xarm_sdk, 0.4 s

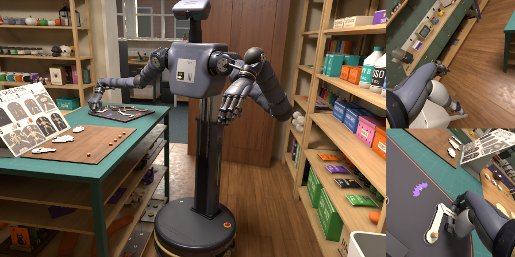R 198 -731 870, 1 2 -100, 92 40 2, 5, tips 18 32 107, 18 60 108, 7 45 63, -10 42 56, -22 41 51. L 409 460 1126, 0 0 -100, -100 0 0, 96, tips 15 12 123, 21 -106 124, 4 -106 125, -13 -107 122, -28 -104 102. Base. Camera 1185 927 1382, -74 -60 -32, -64 77 3
right.set_servo_cartesian([198.3, -730.9, 870.0, 179.0, -0.7, 113.5])
right.set_gripper_position(43)
right.move_thumb(18.0, 32.2, 106.6)
right.move_index(18.1, 59.5, 108.0)
right.move_middle(6.6, 44.6, 63.3)
right.move_ring(-9.7, 42.1, 56.1)
right.move_little(-21.8, 41.3, 51.2)
left.set_servo_cartesian([408.5, 460.0, 1125.5, 180.0, 0.0, -90.0])
left.set_gripper_position(850)
left.move_thumb(15.0, 12.0, 123.1)
left.move_index(21.1, -105.7, 124.2)
left.move_middle(4.0, -106.2, 125.3)
left.move_ring(-12.6, -106.9, 121.5)
left.move_little(-28.2, -104.4, 102.2)
base.move(0.0, 0.0, 0.0)

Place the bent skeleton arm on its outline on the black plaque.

right.set_servo_cartesian([197.8, -730.8, 880.1, 179.0, -0.8, 113.5])
right.set_gripper_position(160)
right.move_thumb(17.4, 23.5, 106.8)
right.move_index(17.1, 69.6, 107.9)
right.move_middle(6.6, 44.1, 67.8)
right.move_ring(-9.7, 40.1, 58.6)
right.move_little(-21.3, 39.3, 53.2)
left.set_servo_cartesian([408.8, 459.8, 1125.6, 180.0, 0.0, -90.0])
base.move(0.0, -0.1, 0.0)
